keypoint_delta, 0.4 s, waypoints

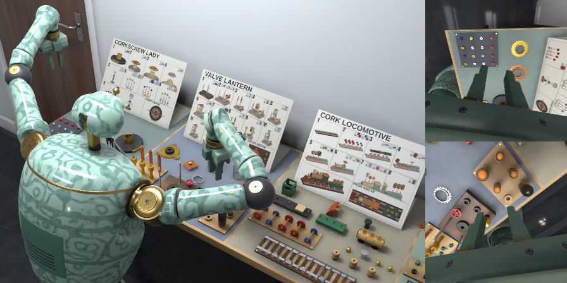R 32 1113 1292, 0 100 -1, 44 0 -90, 36. L -622 1015 1844, -1 100 -1, 75 1 66, 28. Base. Camera 1299, 1 60 80, 100 -2 0

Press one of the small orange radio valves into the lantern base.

R500550500500500500500500500 L501500500 B500500500
